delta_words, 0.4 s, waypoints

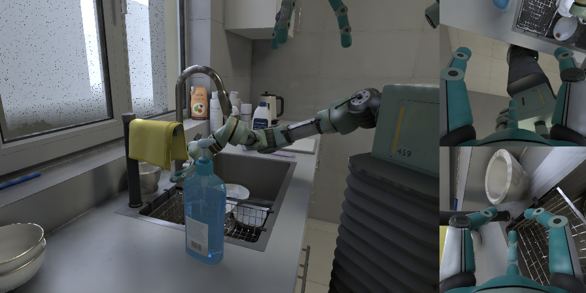R -146 330 812, -80 60 3, 59 80 -13, 51, tips 0 -38 147, 27 16 147, -27 15 147. L 151 -51 539, 0 100 0, -39 0 92, 142, tips 0 82 147, 71 -41 147, -71 -41 147. Camera 635, 0 28 96, 100 -2 0

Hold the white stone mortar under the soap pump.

R left 39 up 30 away 27 tipaway 4 cw 11 tipright 7 close 19t500512497i491495497m510494496 L right 0
